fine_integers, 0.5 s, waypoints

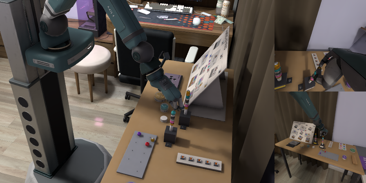R 659 -122 164, 15 23 -96, 82 -57 0, 2, tips 18 33 107, 19 58 109, 6 44 63. Camera 866 -936 828, -33 74 -58, 91 41 1
65870,-12218,16389,-26418,-13917,-3710,248,1810,3329,10656,1868,5760,10857,640,4393,6323

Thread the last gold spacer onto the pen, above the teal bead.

65634,-12186,14756,-26447,-13905,-3696,38,1814,3715,10434,1941,5357,10652,638,4395,6313
